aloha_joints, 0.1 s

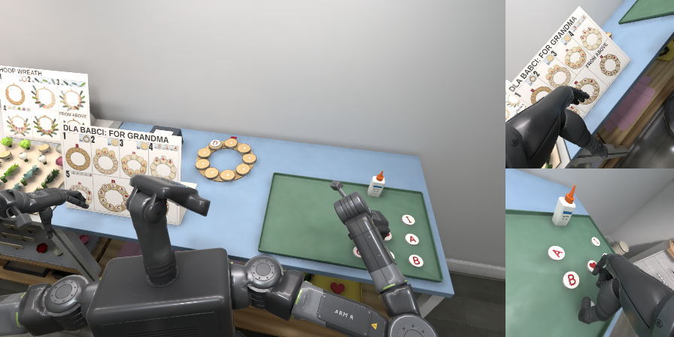R joints 101 124 -66 133 69 -98 81, 256 -565 43, 1 0 -100, 22 -97 0, 30, tips 16 16 107, 16 78 107, 6 44 74, -10 41 66, -22 39 59. L joints 103 96 -40 130 120 -84 6, 339 308 146, 3 -3 -100, -79 61 -4, 96, tips 15 12 123, 21 -106 124, 4 -106 125, -13 -107 122, -28 -104 102. Torso joints 108. Base. Camera -246 -168 880, 70 -7 -71, -11 -99 -1
[1.802, 1.680, -0.707, 2.268, 2.090, -1.464, 0.104, 1.00, 0.015, 0.012, 0.123, 0.021, -0.106, 0.124, 0.004, -0.106, 0.125, -0.013, -0.107, 0.122, -0.028, -0.104, 0.102, 1.766, 2.172, -1.148, 2.321, 1.197, -1.711, 1.419, 0.31, 0.016, 0.016, 0.107, 0.016, 0.078, 0.107, 0.006, 0.044, 0.074, -0.010, 0.041, 0.066, -0.022, 0.039, 0.059, 0.108, 0.000, 0.000, 0.000]

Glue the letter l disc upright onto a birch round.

[1.805, 1.678, -0.702, 2.267, 2.091, -1.469, 0.107, 1.00, 0.015, 0.012, 0.123, 0.021, -0.106, 0.124, 0.004, -0.106, 0.125, -0.013, -0.107, 0.122, -0.028, -0.104, 0.102, 1.772, 2.314, -1.205, 2.263, 1.175, -1.620, 1.338, 0.31, 0.015, 0.016, 0.107, 0.016, 0.078, 0.107, 0.006, 0.043, 0.073, -0.010, 0.041, 0.065, -0.021, 0.039, 0.059, 0.107, 0.000, 0.000, 0.000]
